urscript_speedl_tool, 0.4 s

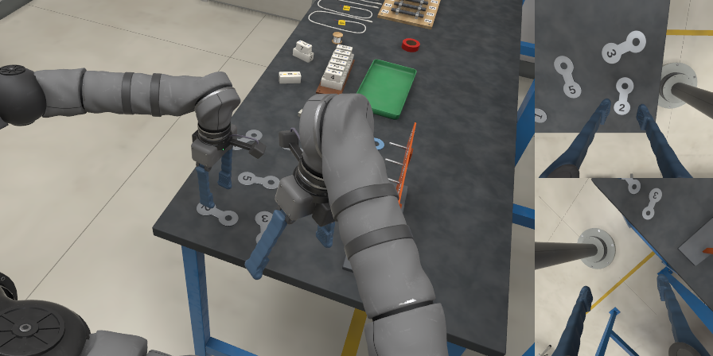R 68 630 455, -15 99 -4, 83 14 55, 124. L -73 794 731, -1 100 -1, -51 -1 -86, 52. Camera 1672, 3 72 70, 100 -5 0

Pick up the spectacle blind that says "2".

speedl(in_tool([-0.001, 0.020, 0.004, -0.16, -0.07, -0.07]), a=5) # right
rq_move(0) # right
speedl(in_tool([0.000, -0.002, 0.023, 0.00, 0.00, -0.02]), a=5) # left
rq_move(149) # left
